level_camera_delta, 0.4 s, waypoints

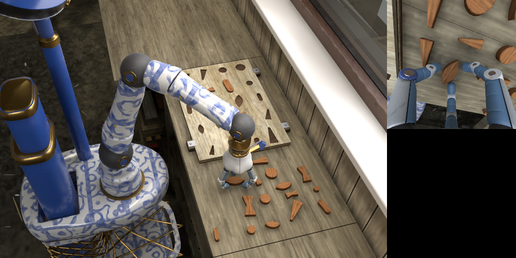R 127 1125 783, 0 100 0, 5 0 -100, 48, tips 0 -32 147, 28 16 146, -28 16 146. Base. Camera 1943, 0 75 66, 100 0 0

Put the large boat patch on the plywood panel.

R500500500500500500482t500512500i493496500m506496500 B500500500
